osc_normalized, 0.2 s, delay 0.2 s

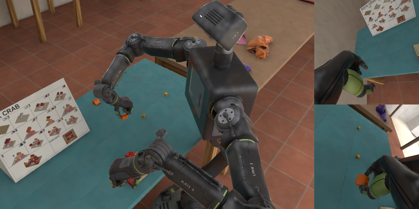R 356 -267 113, 1 -1 -100, -93 -38 0, 15, tips 15 27 125, 15 67 125, 7 45 63, -10 42 56, -22 42 51. L 400 289 334, 0 -1 -100, -88 47 0, 25, tips 14 -19 124, 15 -75 125, 6 -43 74, -10 -40 66, -21 -39 60. Base. Camera 437 875 1164, -16 -74 -65, -98 18 4

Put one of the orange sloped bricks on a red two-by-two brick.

[0.004, 0.348, 0.026, 0.014, -0.007, -0.378, 0.99, 0.000, 0.000, 0.000, 0.000, 0.000, 0.000, 0.000, 0.000, 0.000, 0.000, 0.000, 0.000, 0.000, 0.000, 0.000, 0.000, 0.000, 0.000, 0.000, 0.000, 0.000, 0.48, 0.000, 0.000, 0.000, 0.000, 0.000, 0.000, 0.000, 0.000, 0.000, 0.000, 0.000, 0.000, 0.000, 0.000, 0.000, 0.000, 0.000, 0.000]
